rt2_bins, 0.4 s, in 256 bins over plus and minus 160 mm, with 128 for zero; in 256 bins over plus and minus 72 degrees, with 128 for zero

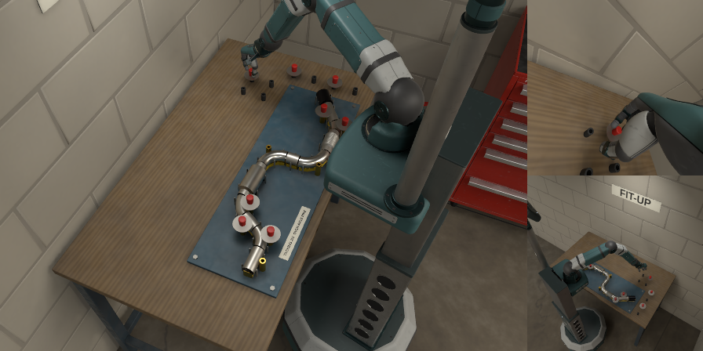R 671 -239 987, 0 0 -100, 92 -39 0, 18, tips 15 24 125, 15 70 126, 7 44 74. Base. Camera -145 854 2162, 34 -49 -80, -82 -57 0

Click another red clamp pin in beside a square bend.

0 160 79 119 128 128 123 207 128 128 128 128 128 128 128 128 128 128 128 128
